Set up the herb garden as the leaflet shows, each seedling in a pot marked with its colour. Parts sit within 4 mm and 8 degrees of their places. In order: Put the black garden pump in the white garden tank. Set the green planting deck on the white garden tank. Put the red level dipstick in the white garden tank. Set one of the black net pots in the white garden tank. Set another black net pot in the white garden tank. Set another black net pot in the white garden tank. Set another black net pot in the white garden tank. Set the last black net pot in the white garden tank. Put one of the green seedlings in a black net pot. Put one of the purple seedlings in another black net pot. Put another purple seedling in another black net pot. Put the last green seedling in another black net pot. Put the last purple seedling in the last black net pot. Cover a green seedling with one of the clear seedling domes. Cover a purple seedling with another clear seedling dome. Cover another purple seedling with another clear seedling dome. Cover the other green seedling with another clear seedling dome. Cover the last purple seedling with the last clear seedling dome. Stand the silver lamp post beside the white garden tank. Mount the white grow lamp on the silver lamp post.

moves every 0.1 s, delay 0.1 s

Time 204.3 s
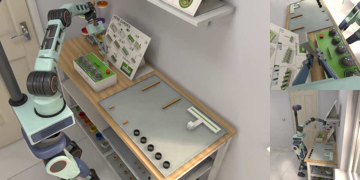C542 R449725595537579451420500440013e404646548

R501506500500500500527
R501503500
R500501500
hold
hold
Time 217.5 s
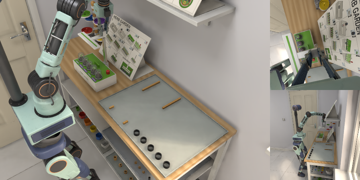C542 R450688593490599514580500560022e434608500

R499506501
R500505501
R500504501
R500505500
R500503499
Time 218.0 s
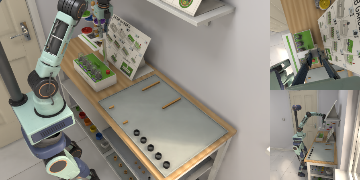C542 R449691594490599514580500560022e435609500

hold
hold
R500500500
R500501500
R500507500
R500514500
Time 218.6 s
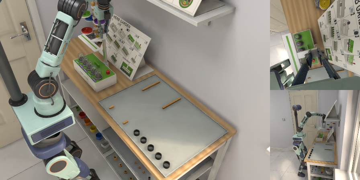C542 R449692594490599514580500560022e435609500

R500515500
R500512499
R500508499
R500505500
R500503500
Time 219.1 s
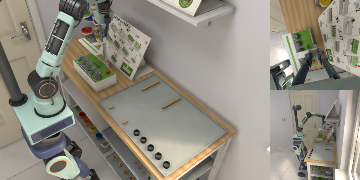C542 R449698594490599514580500560022e436610501

hold
hold
hold
R501503500500500500522
hold
hold
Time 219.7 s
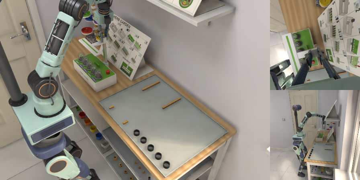C542 R450699594491599514580499560028e436610501

hold
R499501499
hold
hold
hold
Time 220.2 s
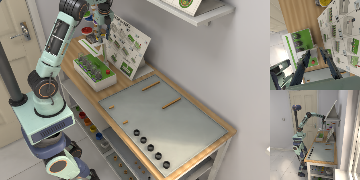C542 R450699593490599514580499560044e436610501

R500490500
R500478499500500500505
R501469491
R501468479500500500514
R501476465
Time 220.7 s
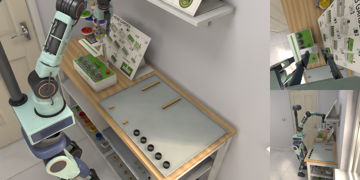C542 R450687589490599514580499560056e432606496

R500487455500500501511
R501494453
R501496456499500500506
R500497467499499500500
R500498477
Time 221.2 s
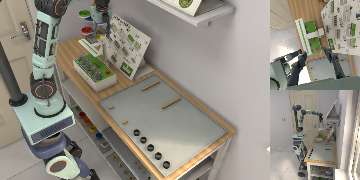C542 R450683566490598515580499560070e418597479

R501499489
R500500497
hold
hold
hold
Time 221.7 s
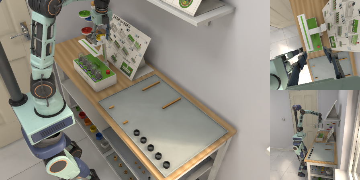C542 R450683563490599514580500560070e417596478

hold
hold
hold
hold
hold
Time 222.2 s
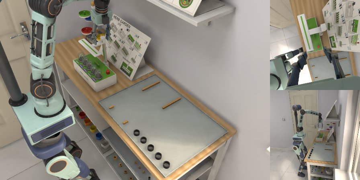C542 R451683563490599514580500560070e417596478

hold
hold
hold
hold
hold
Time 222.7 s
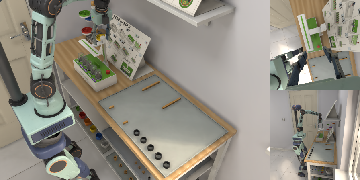C542 R451683563490599514580500560070e417596478

done
